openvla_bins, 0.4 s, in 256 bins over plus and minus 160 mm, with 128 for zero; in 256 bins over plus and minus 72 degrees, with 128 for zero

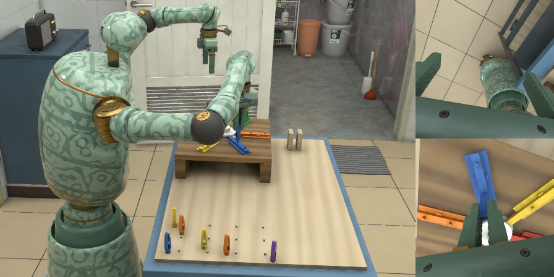R 99 -40 1630, -1 89 45, -90 19 -39, 9. L 3 -298 2054, -1 90 45, 21 44 -87, 110. Base. Camera 864, 1 -90 -44

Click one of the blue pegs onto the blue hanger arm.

128 141 135 128 128 128 0 128 128 128 128 128 128 255 128 128 128
